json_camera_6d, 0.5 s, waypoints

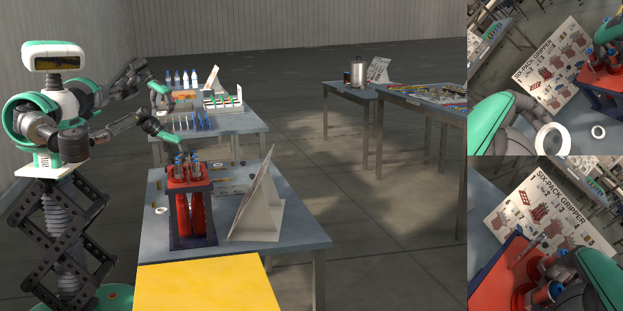R -222 18 1854, 12 95 28, 98 -15 10, 19, tips 15 31 124, 19 65 125, 4 65 125, -12 60 122, -27 62 109. L -308 -193 2046, 5 96 28, -92 -6 38, 44, tips 16 -17 124, 24 -77 126, 6 -76 125, -10 -43 56, -22 -42 51. Base. Camera 799, -5 -96 -28
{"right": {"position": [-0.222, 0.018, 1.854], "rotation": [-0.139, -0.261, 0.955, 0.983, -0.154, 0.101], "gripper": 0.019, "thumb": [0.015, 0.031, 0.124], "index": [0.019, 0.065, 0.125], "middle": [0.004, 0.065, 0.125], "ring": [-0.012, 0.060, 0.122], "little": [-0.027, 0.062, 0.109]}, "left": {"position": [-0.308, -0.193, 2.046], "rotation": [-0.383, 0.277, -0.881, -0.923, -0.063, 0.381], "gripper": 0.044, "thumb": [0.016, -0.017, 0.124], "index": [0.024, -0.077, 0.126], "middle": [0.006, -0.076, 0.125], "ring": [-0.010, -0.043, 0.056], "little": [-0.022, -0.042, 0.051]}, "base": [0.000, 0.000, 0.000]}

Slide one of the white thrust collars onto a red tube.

{"right": {"position": [-0.222, 0.035, 1.858], "rotation": [-0.138, -0.259, 0.956, 0.983, -0.151, 0.101], "gripper": 0.004, "thumb": [0.020, 0.068, 0.106], "index": [0.020, 0.043, 0.117], "middle": [0.005, 0.054, 0.121], "ring": [-0.012, 0.059, 0.122], "little": [-0.027, 0.061, 0.109]}, "left": {"position": [-0.308, -0.193, 2.046], "rotation": [-0.383, 0.277, -0.881, -0.923, -0.063, 0.381], "gripper": 0.029, "thumb": [0.016, -0.033, 0.121], "index": [0.023, -0.070, 0.125], "middle": [0.006, -0.067, 0.122], "ring": [-0.010, -0.043, 0.056], "little": [-0.022, -0.042, 0.051]}, "base": [0.000, 0.000, 0.000]}
